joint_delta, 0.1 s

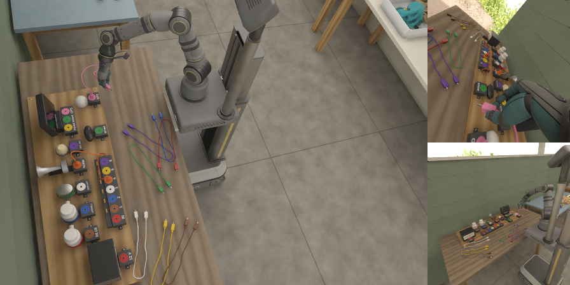R joints 48 18 29 106 34 53 -96, 469 -57 198, 1 -1 -100, 58 81 0, 4, tips 17 27 105, 16 49 106, 5 37 53. Torso joints 580. Base. Camera 534 959 1556, -29 -40 -87, -93 31 17

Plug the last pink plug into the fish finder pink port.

R451545508438473401483496t500518494i500484493m500500501 B500500500
